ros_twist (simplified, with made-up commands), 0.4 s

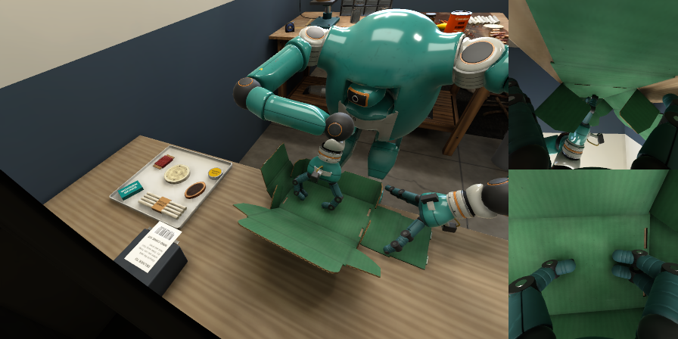R 519 -27 6, 34 -7 -94, -1 -100 7, 48, tips 0 -32 130, 12 32 131, -12 33 130. L 488 158 22, 10 -75 -66, 99 13 1, 126, tips 0 101 126, 12 -103 129, -12 -99 132. Base. Camera 977 113 576, -59 -44 -67, -54 84 -8

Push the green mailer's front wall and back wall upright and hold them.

right_twist: {linear: {x: 0.000, y: 0.000, z: 0.000}, angular: {x: 0.00, y: 0.00, z: 0.00}}
right_gripper: {position: 0.047}
right_thumb: {thumb_x: 0.000, thumb_y: 0.000, thumb_z: 0.000}
right_index: {index_x: 0.000, index_y: 0.000, index_z: 0.000}
right_middle: {middle_x: 0.000, middle_y: 0.000, middle_z: 0.000}
left_twist: {linear: {x: 0.015, y: -0.085, z: -0.015}, angular: {x: -0.04, y: 0.02, z: 0.17}}
left_gripper: {position: 0.126}
left_thumb: {thumb_x: 0.000, thumb_y: 0.000, thumb_z: 0.000}
left_index: {index_x: 0.000, index_y: 0.002, index_z: -0.002}
left_middle: {middle_x: 0.000, middle_y: 0.000, middle_z: 0.000}
cmd_vel: {linear: {x: 0.000, y: 0.000}, angular: {z: 0.000}}
